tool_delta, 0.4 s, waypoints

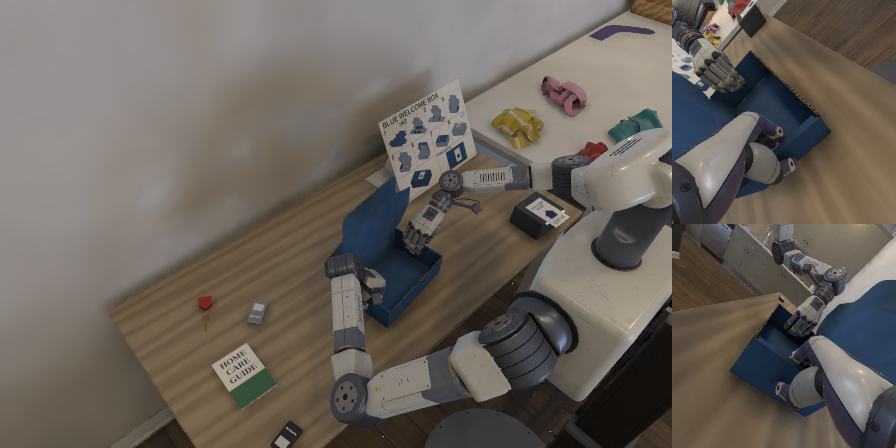R 260 1111 964, -20 95 -24, -62 -31 -72, 4, tips 15 36 123, 17 55 125, 3 56 124, -12 57 121, -28 60 110. L 99 1132 788, -10 99 -6, -76 -12 -64, 3, tips 18 -33 124, 25 -52 125, 4 -50 123, -12 -48 121, -28 -51 109. Base. Camera 1169, 0 72 70, 100 -1 0

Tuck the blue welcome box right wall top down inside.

R498498509523499502496t503524490i503483492m501493496r500498499l502495499 L502501511499501501497t500467486i495515493m500504498r500500500l500500500 B500500500
